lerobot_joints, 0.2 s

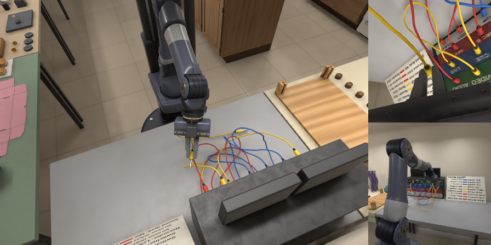R joints 6 21 81 -17 46 30, 598 -105 214, 51 -27 -82, 47 88 0, 12. Torso joints 387. Base. Camera 927 -212 886, -56 16 -82, 36 93 -6
{"j1.pos": 6.0, "j2.pos": 20.9, "j3.pos": 80.7, "j4.pos": -17.3, "j5.pos": 46.3, "j6.pos": 30.4, "grip.pos": 11, "t1.pos": 387.0, "forward.pos": 0.0, "left.pos": 0.0, "turn_left.pos": 0.0}

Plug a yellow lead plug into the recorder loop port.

{"j1.pos": 1.7, "j2.pos": 22.4, "j3.pos": 76.7, "j4.pos": -14.1, "j5.pos": 47.8, "j6.pos": 24.7, "grip.pos": 0, "t1.pos": 387.0, "forward.pos": 0.0, "left.pos": 0.0, "turn_left.pos": 0.0}
